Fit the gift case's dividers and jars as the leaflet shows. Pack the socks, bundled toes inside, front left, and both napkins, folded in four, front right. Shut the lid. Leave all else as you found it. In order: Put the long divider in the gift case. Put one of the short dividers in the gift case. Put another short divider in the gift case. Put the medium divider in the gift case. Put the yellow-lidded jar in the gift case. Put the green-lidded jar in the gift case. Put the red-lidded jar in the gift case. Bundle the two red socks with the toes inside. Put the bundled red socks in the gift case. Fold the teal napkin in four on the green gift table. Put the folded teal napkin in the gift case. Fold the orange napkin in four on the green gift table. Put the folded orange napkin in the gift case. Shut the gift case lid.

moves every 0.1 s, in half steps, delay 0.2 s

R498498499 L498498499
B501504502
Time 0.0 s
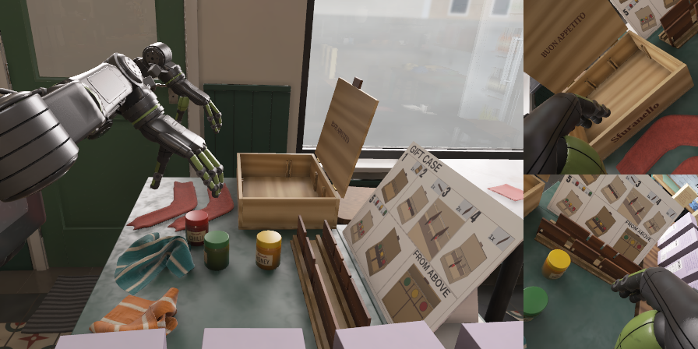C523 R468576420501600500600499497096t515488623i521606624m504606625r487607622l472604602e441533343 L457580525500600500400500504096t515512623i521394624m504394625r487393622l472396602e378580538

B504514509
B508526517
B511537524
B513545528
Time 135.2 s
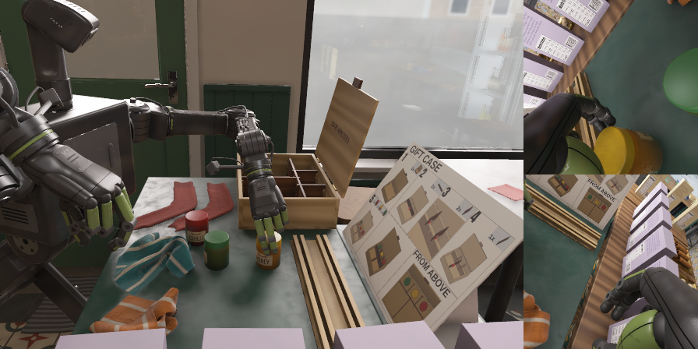C523 R448574368500600500600500496029t515525624i524569625m506569625r490540566l478539559e373559322 L509620444526597502493500600070t515496624i523411625m506410625r490460566l479461559e487580542

Lt500496500i500505500m500505500
Lt500496500i500505500m500505500
Lt500496500i500505500m500505500
Lt500496500i500499500m500505500
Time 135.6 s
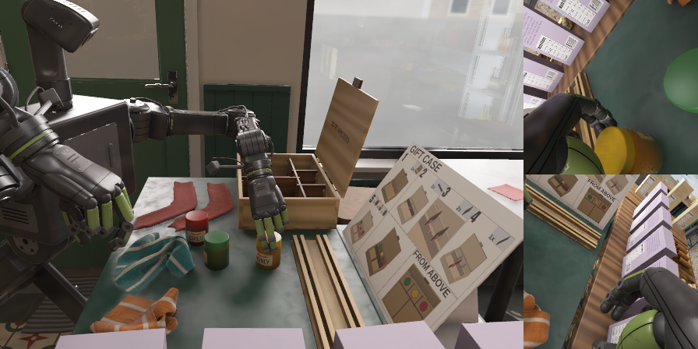C523 R448574368500600500600500496029t515525624i524569625m506569625r490540566l478539559e373559322 L509620444526597502493500600058t515491624i523417625m506417625r490460566l479461559e487580542

Lt499500500i500501500m500501500
Lt500490499i500505500m500504499r500500499l500500499
Lt501480497i499511499m500509497r500500497l500500497
Lt502474495i499513498m500513496
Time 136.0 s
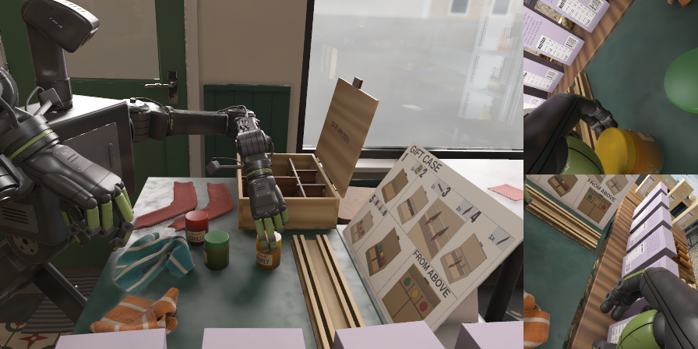C523 R448574368500600500600500496029t515525624i524569625m506569625r490540566l478539559e373559322 L509620444526597502493500600053t515488625i524419625m506420626r490460566l479461559e487580542

Lr500500497l501500497
Lt502473495i499514498m500514497r499500497
Ll501499498
Lr500500497l500500498
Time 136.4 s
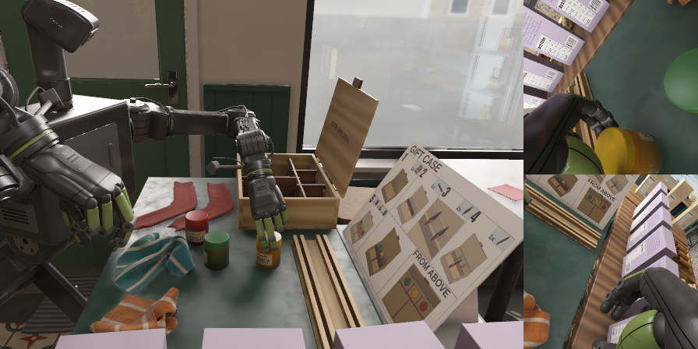C523 R448574368500600500600500496029t515525624i524569625m506569625r490540566l478539559e373559322 L509620444526597502493500600050t515486624i524421625m506421625r491460562l479461556e487580542

hold
Lr500499497l500500498
L499494502
L499484502
L500468500t503473494r500499499l500499499
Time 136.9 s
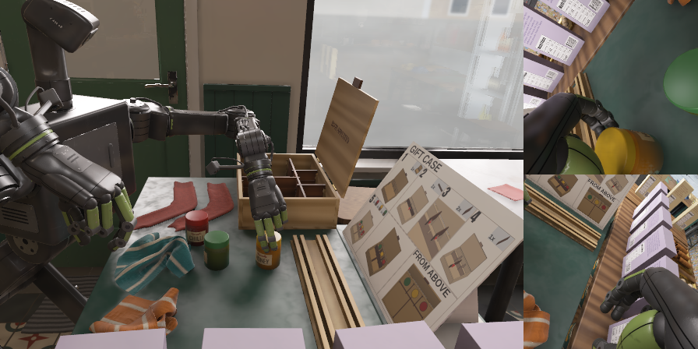C523 R448574368500600500600500496029t515525624i524569625m506569625r490540566l478539559e373559322 L509620444526597502493500600049t515486624i524421625m506421625r490460558l479461553e487580542

L497452501
L497436501
L497426501i498514498r499499499l500499499e505462496
L499428504e504460498
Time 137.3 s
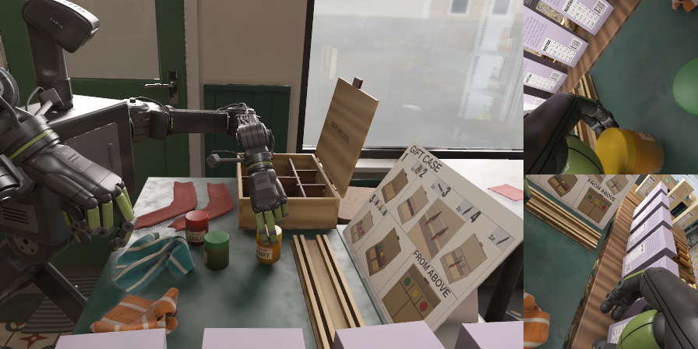C523 R448574368500600500600500496029t515525624i524569625m506569625r490540566l478539559e373559322 L509615444526597502493500600049t516486624i524421625m506422625r490458557l478460552e488577541

L502434508
L504446519
L510456533
L516474549
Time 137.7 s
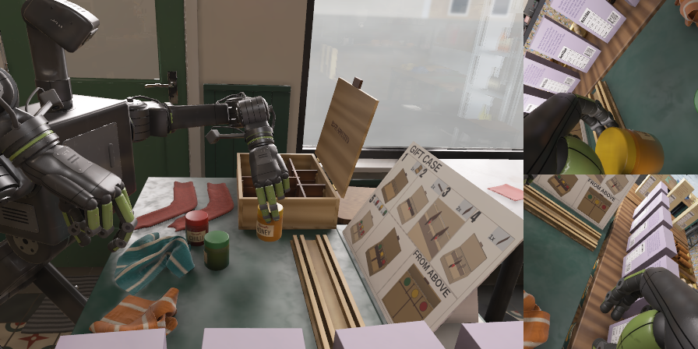C523 R448574368500600500600500496029t515525624i524569625m506569625r490540566l478539559e373559322 L509600444526597502493500600049t516486624i524421625m506422625r490458556l478459551e488570541

L520486561
L523494567
L523496567t500473495r500499500
L523498567
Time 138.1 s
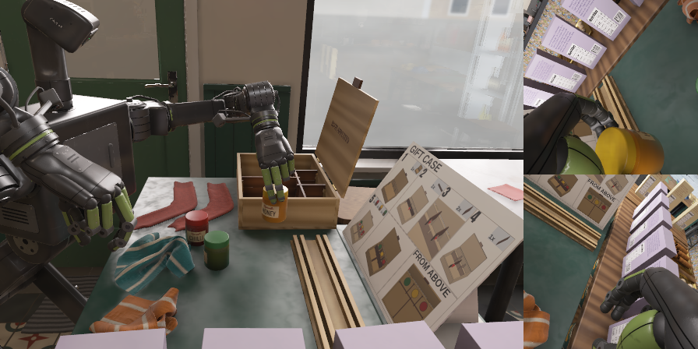C523 R448574368500600500600500496029t515525624i524569625m506569625r490540566l478539559e373559322 L513594454526596502493500600049t516486624i524421625m506422625r490458556l478459551e484568548

L523496567
L523496567e466498538
L523496567e467496536
L523498567
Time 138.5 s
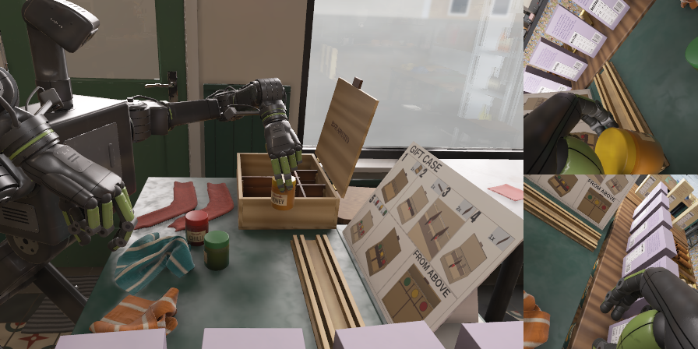C523 R448574368500600500600500496029t515525624i524569625m506569625r490540566l478539559e373559322 L518594469526597502493500600049t515486625i524422625m506422625r490457556l478459551e477570557

L523498567
L521496566
L522496565
L524496566t503473494
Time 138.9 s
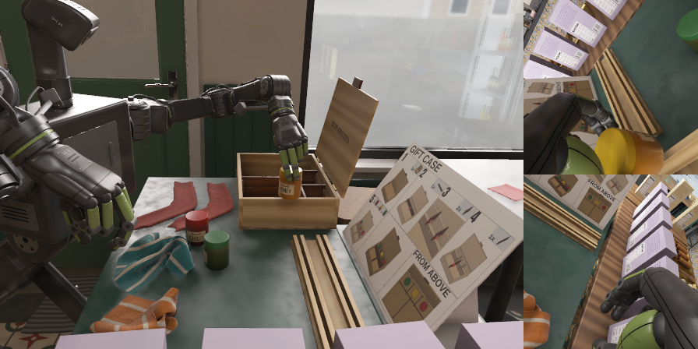C523 R448574368500600500600500496029t515525624i524569625m506569625r490540566l478539559e372559322 L524594484526597502493500600049t515486625i524422625m506422625r490457556l478459551e470570564

L521496566
L521496566
L524496566
L524496566
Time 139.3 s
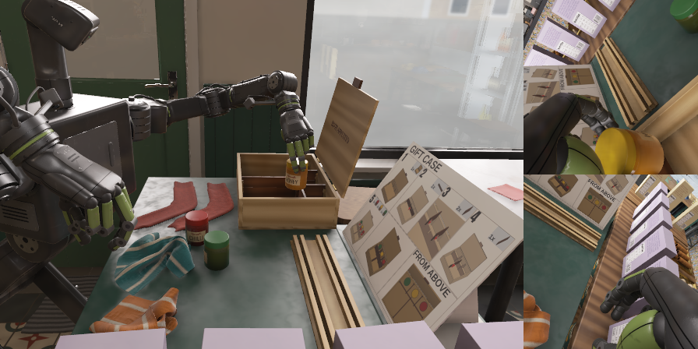C523 R448574368500600500600500496029t515525624i524569625m506569625r490540566l478539559e372559322 L529594498526597502492500600049t516486625i524422625m506422625r490457556l478459551e465570569

L522496565
L522498565
L525500564
L528504556
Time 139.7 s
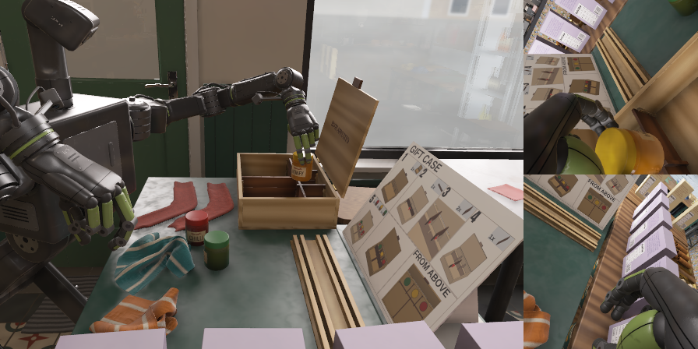C523 R448574368500600500600500496029t515525624i524569625m506569625r490540566l478539559e372559322 L534594511526597502493500600049t516486625i524422625m506422625r490457556l478459551e462570571

L529508550
L524508540
L517506525e507496497
L508502513e503494502
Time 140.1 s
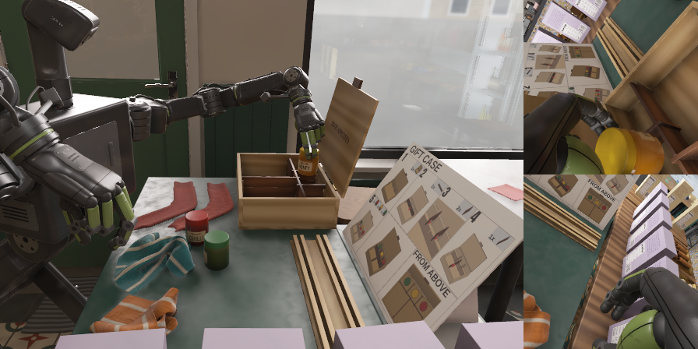C523 R448574369500600500600500496029t515525624i524569625m506569625r490540566l478539559e372559322 L541595526526597502493500600049t516486625i524422625m506422625r490457556l478459551e463571570

hold
hold
Lt501473494m500513497
hold
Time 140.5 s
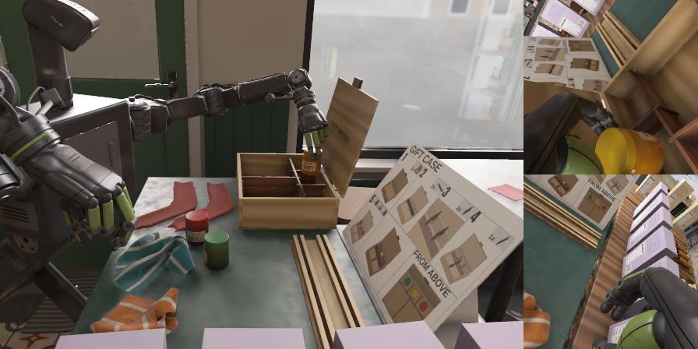C523 R448574369500600500600500496029t515525624i524569625m506569625r490540566l478539559e372559322 L544597530526597502492500600049t516486625i524422625m506422625r490457556l478459551e463570569

L498496499
hold
L498496496
hold
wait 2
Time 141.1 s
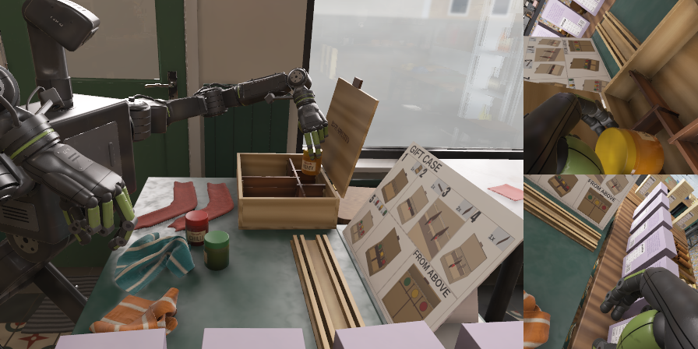C523 R448574369500600500600500496029t515525624i524569625m506569625r490540566l478539559e373559322 L544597530526596502492500600049t516486625i524421625m506422625r490457556l478459551e463570569

hold
L498498499
L498502499
L498506499
L498508499
L498508499
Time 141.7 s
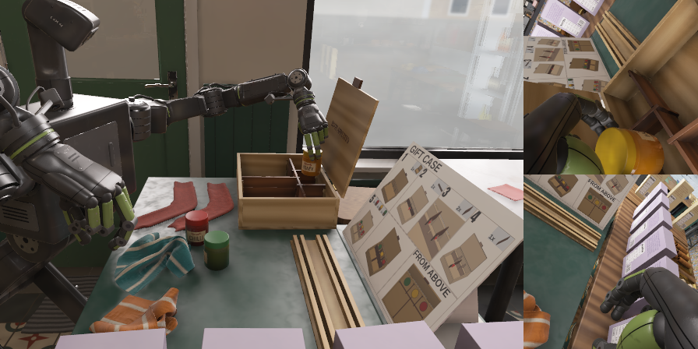C523 R448574369500600500600500496029t515525624i524569625m506569625r490540566l478539559e373559322 L544597530526597502492500600049t516486625i524422625m506422625r490457556l478459551e463570569

L498506499
L498506499
L498506499
L498508499
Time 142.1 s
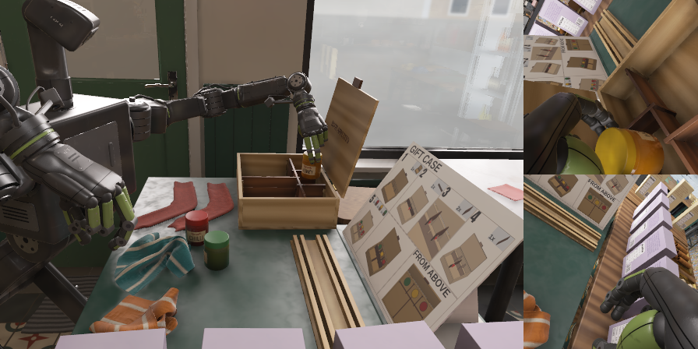C523 R448574369500600500600500496029t515525624i524569625m506569625r490540566l478539559e373559322 L544600530526597502492500600049t516486625i524422625m506422625r490457556l478459551e463571570

L498508499
L498508499
L498506499
L498506499
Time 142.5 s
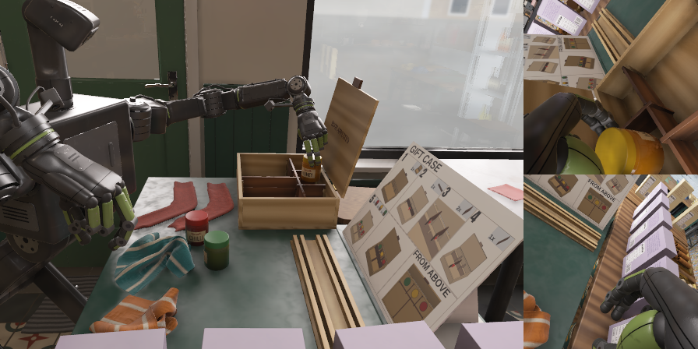C523 R448574369500600500600500496029t515525624i524569625m506569625r490540566l478539559e373559322 L544602530526596502492500600049t516486625i524422625m506422625r490457556l478459551e462571570

L498506499
L498508499
L498508499
L498508499
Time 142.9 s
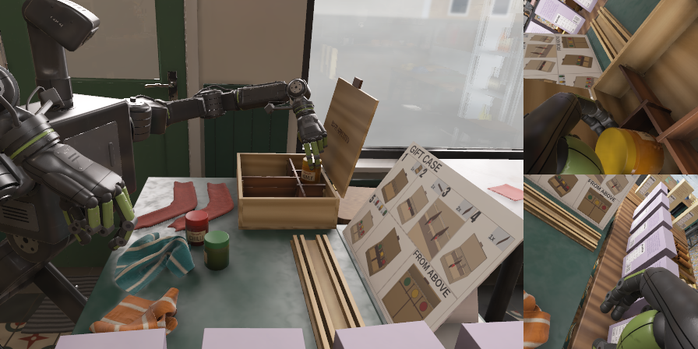C523 R448574369500600500600500496029t515525624i524569625m506569625r490540566l478539559e373559322 L544605530526596502492500600049t516486625i524422625m506422625r490457556l478459551e462572570

L498506499t500473494
L498506499
L498506499
L498508499
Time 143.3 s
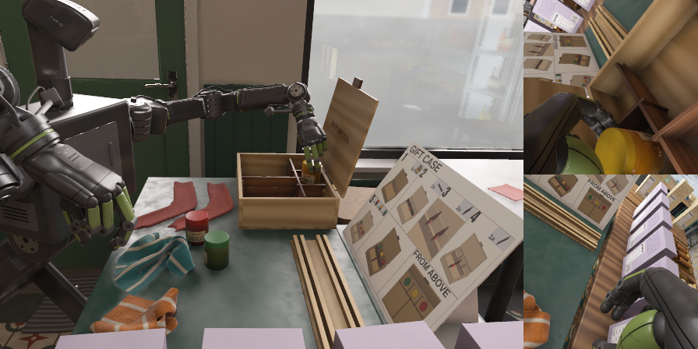C523 R448574369500600500600500496029t515525624i524569625m506569625r490540566l478539559e373559322 L544607530526597502492500600049t515486624i524422625m506422625r490457556l478459551e462572571

L498508499
L498508499
L498506499
L498506499
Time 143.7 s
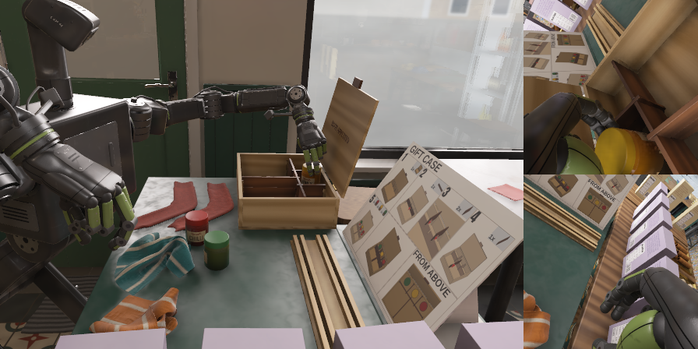C523 R448574369500600500600500496029t515525624i524569625m506569625r490540566l478539559e373559322 L544610530526597502492500600049t515486624i524422625m506422625r490457556l478459551e461573571

L498508499
L498508499
L498506499
L498506499
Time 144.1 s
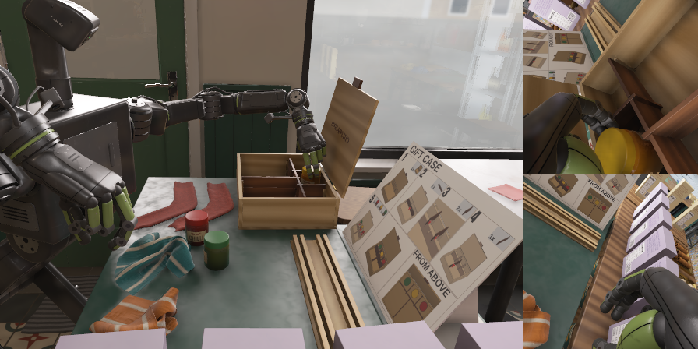C523 R448574369500600500600500496029t515525624i524569625m506569625r490540566l478539559e373559322 L544612530526597502492500600049t515486624i524422625m506422625r490457556l478459551e461573571

L498508499t503473494
L498508499
L498506499
L498506499
